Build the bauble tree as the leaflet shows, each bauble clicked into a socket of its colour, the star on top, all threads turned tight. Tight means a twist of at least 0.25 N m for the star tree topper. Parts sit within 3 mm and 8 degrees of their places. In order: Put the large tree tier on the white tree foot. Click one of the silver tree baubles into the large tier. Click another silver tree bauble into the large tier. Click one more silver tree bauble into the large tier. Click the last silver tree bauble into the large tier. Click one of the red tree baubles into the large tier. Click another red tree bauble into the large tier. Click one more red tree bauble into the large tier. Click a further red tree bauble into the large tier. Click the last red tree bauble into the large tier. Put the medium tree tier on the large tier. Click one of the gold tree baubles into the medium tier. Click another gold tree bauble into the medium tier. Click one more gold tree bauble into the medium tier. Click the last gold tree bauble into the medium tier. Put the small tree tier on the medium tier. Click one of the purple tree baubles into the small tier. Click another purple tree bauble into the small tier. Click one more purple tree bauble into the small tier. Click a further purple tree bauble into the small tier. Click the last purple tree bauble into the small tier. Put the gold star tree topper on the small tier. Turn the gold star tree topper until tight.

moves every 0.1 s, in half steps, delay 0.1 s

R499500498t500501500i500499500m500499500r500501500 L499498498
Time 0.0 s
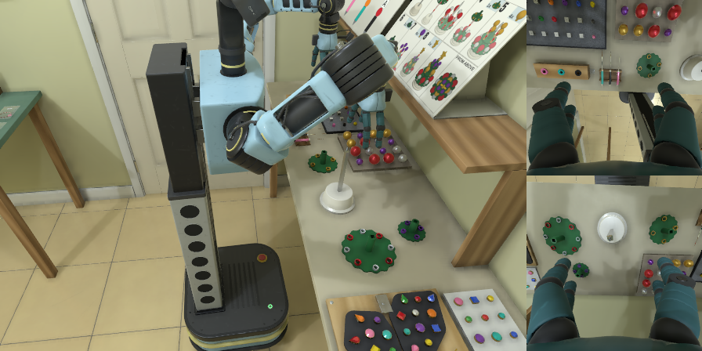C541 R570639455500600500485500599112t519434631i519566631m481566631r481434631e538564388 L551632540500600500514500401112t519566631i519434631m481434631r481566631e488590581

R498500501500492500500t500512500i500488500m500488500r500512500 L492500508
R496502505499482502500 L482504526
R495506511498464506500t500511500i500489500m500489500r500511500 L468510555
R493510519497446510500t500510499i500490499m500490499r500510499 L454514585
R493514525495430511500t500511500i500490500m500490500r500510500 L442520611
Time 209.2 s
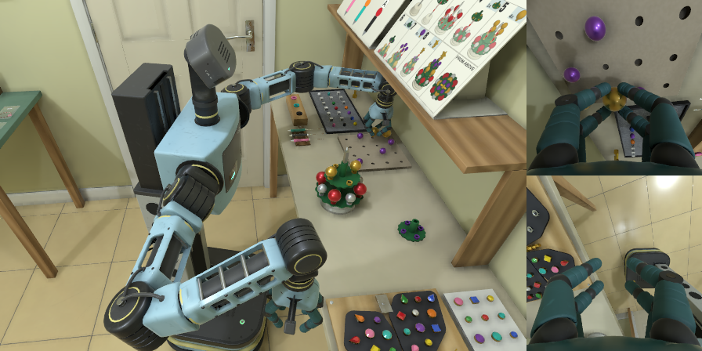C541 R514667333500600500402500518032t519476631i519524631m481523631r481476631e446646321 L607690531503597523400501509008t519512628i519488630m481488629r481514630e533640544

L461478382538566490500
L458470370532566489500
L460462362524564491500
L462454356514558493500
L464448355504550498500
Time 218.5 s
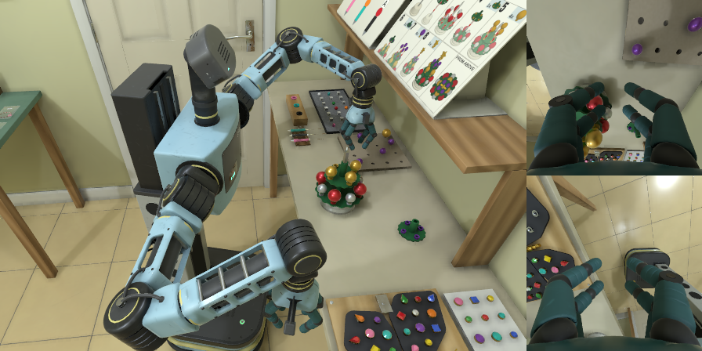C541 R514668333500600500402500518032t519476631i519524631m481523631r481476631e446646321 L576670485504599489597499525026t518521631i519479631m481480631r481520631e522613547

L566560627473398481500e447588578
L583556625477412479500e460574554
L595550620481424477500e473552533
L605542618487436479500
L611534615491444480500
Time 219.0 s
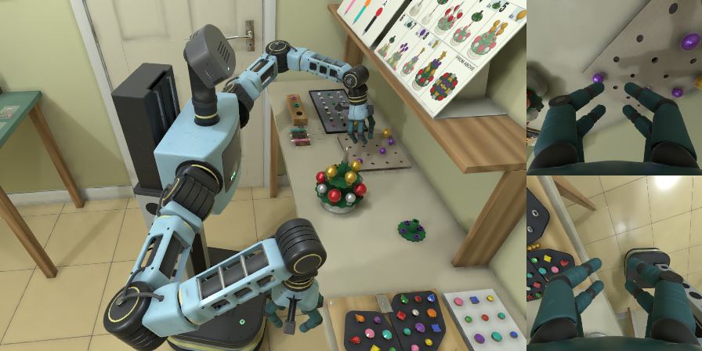C541 R514667333500600500402500518032t519476631i519524631m481523631r481476631e446646321 L588681507523595480562501578026t518521631i519479631m481480631r481520631e512630563

L615522613497450484500
L615512611500456490500
L602502600502462496500
L586496584504468502500
L563492563504476504500
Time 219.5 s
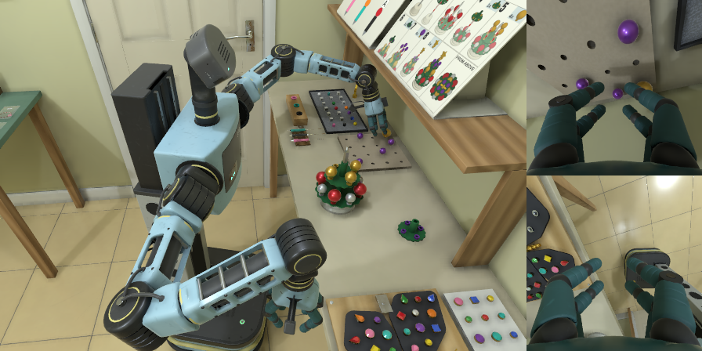C541 R514667333500600500402500518032t519476631i519524631m481523631r481476631e446646321 L613687532539591488527502596026t518521631i519479631m481480631r481520631e517632559

L542490542504484504500
L523490523
L510494510
hold
hold
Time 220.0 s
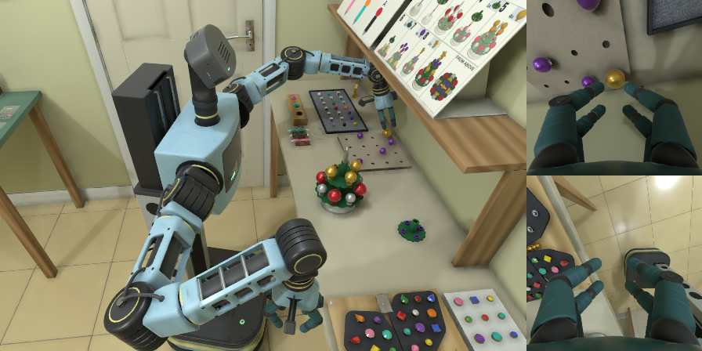C541 R514667333500600500402500518032t519476631i519524631m481523631r481476631e446646321 L622686541537593493516501599026t518521631i519479631m481480631r481520631e524631553

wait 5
L498498498
hold
hold
hold
L496520500t500503500i500497500m500497500r500503500
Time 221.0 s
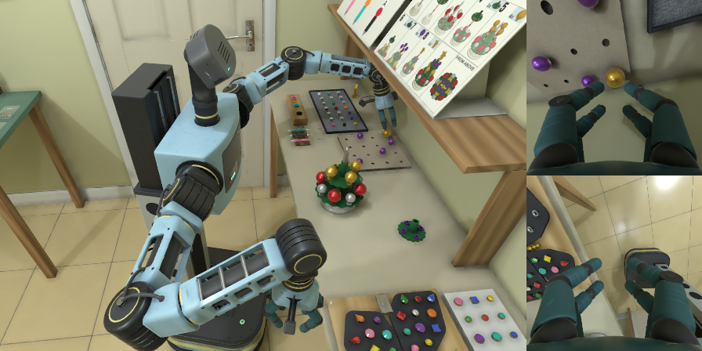C541 R514667333500600500402500518032t519476631i519524631m481523631r481476631e446646321 L622686541538592494516500599026t518521631i519479631m481480631r481520631e525631552

L496540500500500498500
L496554500
L496552500
L498540500
L496528500
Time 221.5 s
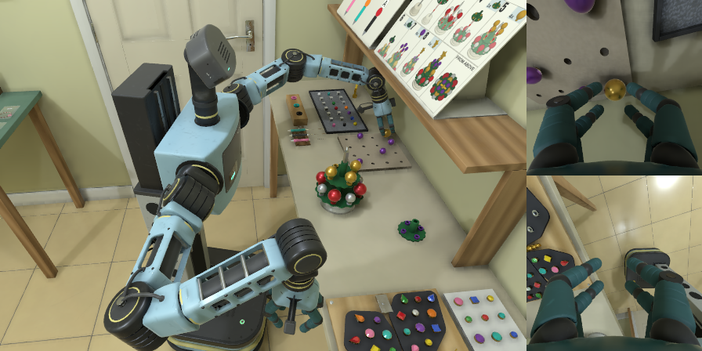C541 R514667333500600500402500518032t519476631i519524631m481523631r481476631e446646321 L622694541538592494516500599031t518524631i519476631m481477631r481523631e525633553

L498516500
hold
L498502500
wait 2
Lt500488500i500512500m500512500r500488500
L498500500
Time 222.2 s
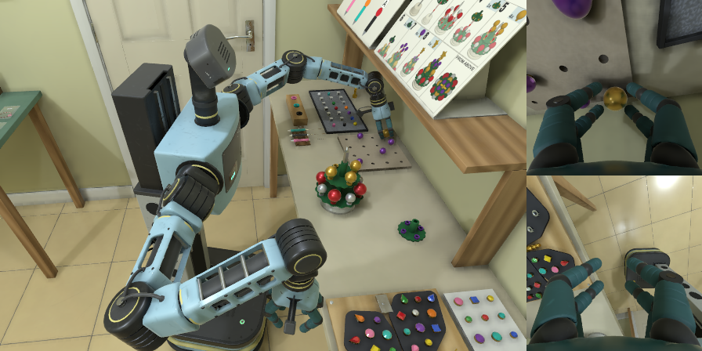C541 R514667333500600500402500518032t519476631i519524631m481523631r481476631e446646321 L622697541538592494516500599031t518524631i519476631m481477631r481523631e525635553

Lt500498499i500503499m500503499r500497499
Lt500496498i500509497m500509497r500491497
Lt500492497i500514494m500515494r500485494
L498498500t500490497i500516494m500516494r500484494
Lt500493498i500511496m500511496r500488495
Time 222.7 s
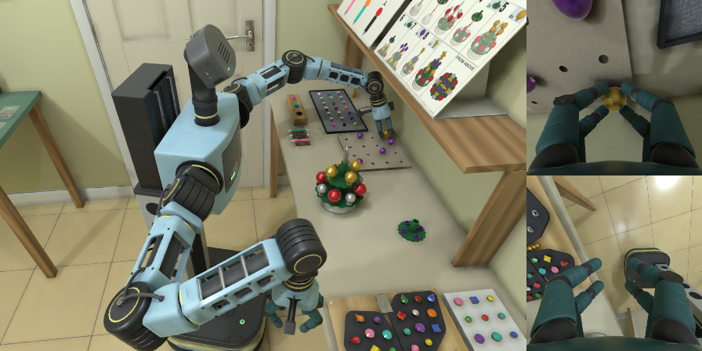C541 R514667333500600500402500518032t519476631i519524631m481523631r481476631e446646321 L622697541538592494516500599012t518515630i519486630m481486630r481514631e525635553

L498494500
L498484500m500511496r500488495
L498472500i500511496
L498466500i500512495m500512495r500487494
L492466492500502498500t500493497e496482502
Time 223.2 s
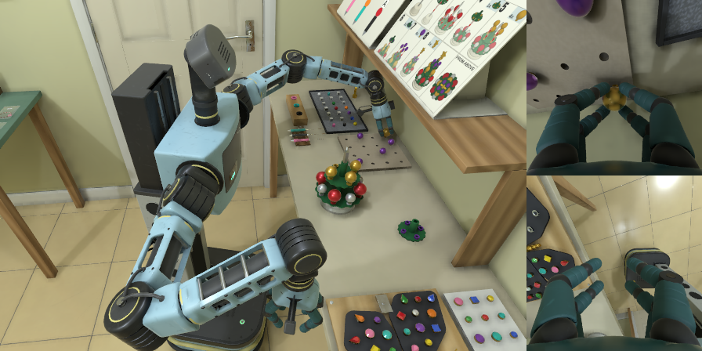C541 R514667333500600500402500518032t519476631i519524631m481523631r481476631e446646321 L622696541539592494516500599011t519514630i519487630m481487630r481514631e525634553

L470466465498512494500
L443464430498524490500i500513495m500513495r500487495
L418462399495536488500i500513494r500486494
L401460380496544490500t499492497i500515493m500515493r500484493
L394458372496548494500i500516493
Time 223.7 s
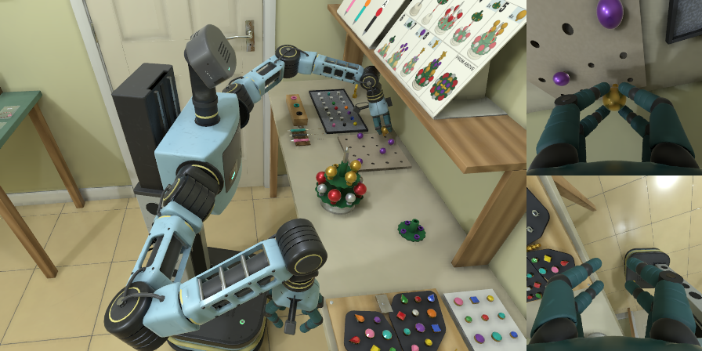C541 R514668333500600500402500518032t519476631i519524631m481523631r481476631e446646321 L617689535541591490523500597010t519513630i519487630m481487630r481513630e518631559

L392454370498550498500i500515493m500515493
L392450371500550502500
L392444373502550506500e492480500
L391442375504552508500
L391438375504552508500
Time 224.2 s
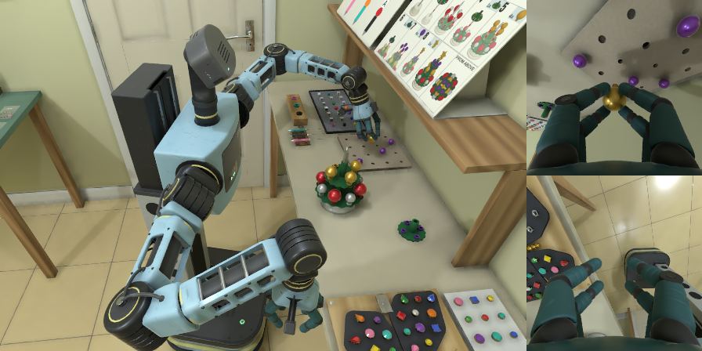C541 R514667333500600500402500518032t519476631i519524631m481523631r481476631e446646321 L594679507538589475555499583010t519513630i519487630m481487630r481513630e510632564

L391440377504552508500
L391438377504552508500
L391438377504554506500e527452465
L393438378502554504500e528448459
L403446392500548502500e526450457
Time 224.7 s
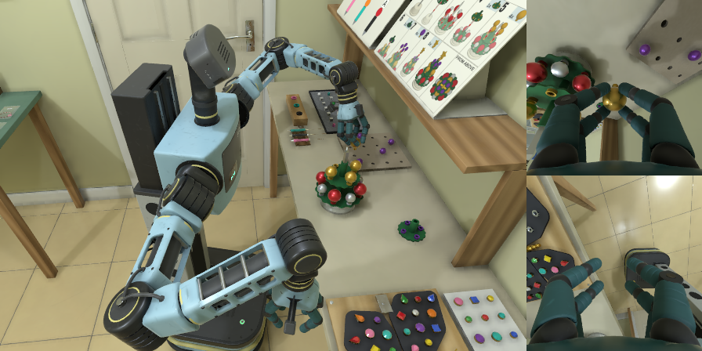C541 R514668333500600500402500518032t519476631i519524631m481523631r481476631e446646321 L573667482524592468580499559010t519513630i519487630m481487630r481513630e513624560

L418454409500540502500
L439466433498530502500
L458476454498520502500
L477486473498512502500
hold
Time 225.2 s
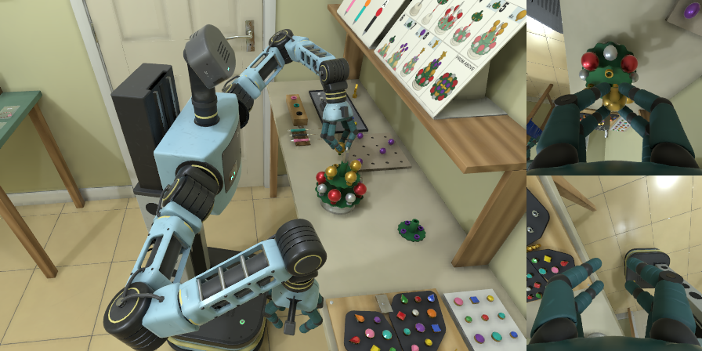C541 R514668333500600500402500518032t519476631i519524631m481523631r481476631e446646321 L557658464515592464593499537010t519513630i519487630m481487630r481513630e517616553

hold
hold
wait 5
L498500504
hold
hold
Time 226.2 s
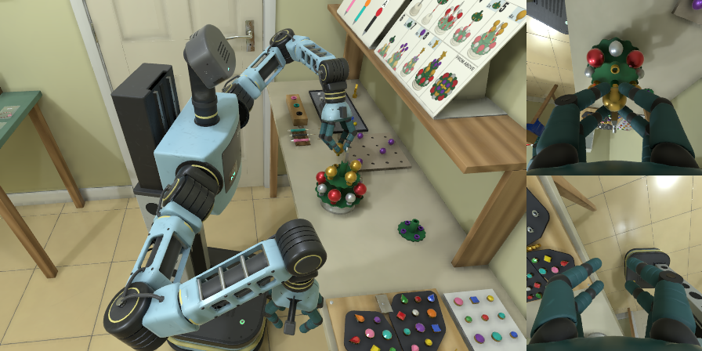C541 R514668333500600500402500518032t519476631i519524631m481523631r481476631e446646321 L556658462513592463594500534010t519513630i519487630m481487630r481513630e518616552

hold
hold
L500520500498500502500
L500538500496500504500
L500552502496500506500
L500550502
